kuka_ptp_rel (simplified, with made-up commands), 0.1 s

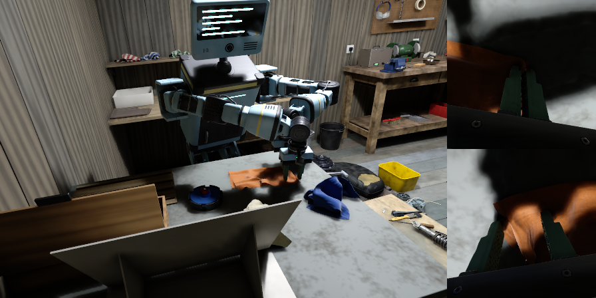R joints 124 -12 -112 43 -64 82 68, 568 70 18, -14 1 -99, -30 -95 3, 45. L joints 118 32 -95 108 -97 80 -121, 483 98 15, 7 -6 -100, 31 95 -4, 4. Torso joints 360. Base. Camera 1285 -496 558, -84 34 -42, 40 91 -7

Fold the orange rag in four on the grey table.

R: PTP_REL {A1 0.27, A2 0.38, A3 0.06, A4 0.74, A5 0.03, A6 -0.07, A7 0.29}
R: GRIP(46.3)
L: GRIP(1.4)
